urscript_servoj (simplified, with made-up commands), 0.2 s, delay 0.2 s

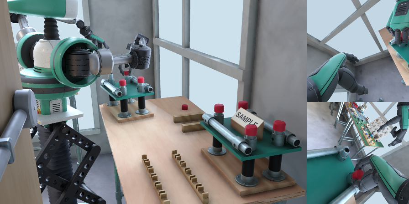R joints 90 6 -79 61 112 -77 -56, 487 115 196, -1 0 -100, -32 95 0, 24, tips 16 25 124, 24 62 124, 7 67 123, -10 43 56, -22 42 51. L joints 8 133 -7 115 124 -35 9, 460 348 284, 0 1 -100, -99 16 0, 87, tips 15 4 124, 24 -98 125, 6 -98 125, -10 -41 66, -21 -39 59. Torso joints 294. Base. Camera -485 -1238 566, 62 72 -32, 75 -66 -3
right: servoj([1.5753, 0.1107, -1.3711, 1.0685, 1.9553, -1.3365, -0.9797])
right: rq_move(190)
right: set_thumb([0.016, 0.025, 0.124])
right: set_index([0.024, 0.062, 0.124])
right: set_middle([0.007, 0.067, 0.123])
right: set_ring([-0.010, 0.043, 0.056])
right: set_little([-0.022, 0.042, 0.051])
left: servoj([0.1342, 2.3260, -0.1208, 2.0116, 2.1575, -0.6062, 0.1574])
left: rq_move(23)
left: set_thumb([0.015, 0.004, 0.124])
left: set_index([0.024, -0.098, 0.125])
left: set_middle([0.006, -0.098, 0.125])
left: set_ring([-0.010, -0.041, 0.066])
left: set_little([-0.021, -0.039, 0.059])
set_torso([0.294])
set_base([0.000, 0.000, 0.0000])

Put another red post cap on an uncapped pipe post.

right: servoj([1.5461, 0.0976, -1.3863, 1.0402, 1.9401, -1.3270, -1.0044])
right: rq_move(251)
right: set_thumb([0.020, 0.065, 0.106])
right: set_index([0.021, 0.046, 0.118])
right: set_middle([0.006, 0.048, 0.116])
right: set_ring([-0.010, 0.042, 0.056])
left: servoj([0.1195, 2.3219, -0.1102, 1.9975, 2.1607, -0.6108, 0.1520])
left: rq_move(21)
left: set_thumb([0.015, 0.005, 0.125])
left: set_middle([0.006, -0.099, 0.125])
left: set_little([-0.022, -0.039, 0.060])
set_base([0.000, 0.000, 0.0001])
